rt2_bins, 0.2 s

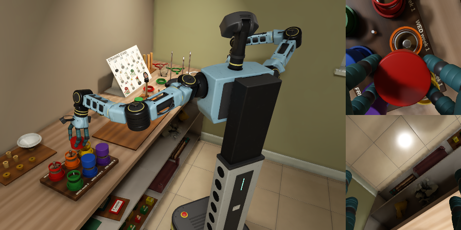R 394 -263 284, 0 0 -100, 0 100 0, 112, tips 19 -66 131, 19 66 131, -19 66 131, -19 -66 131. L 224 707 154, -7 24 -97, 97 25 -1, 44, tips 19 29 130, 19 -31 131, -19 -32 131, -19 30 131. Base. Camera -860 782 927, 76 -40 -51, -43 -90 6

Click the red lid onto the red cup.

0 128 128 128 128 128 128 0 128 128 128 128 128 128 128 128 128 128 128 128 110 161 127 127 128 128 189 128 128 128 128 128 129 128 128 129 128 128 129 128 128 128
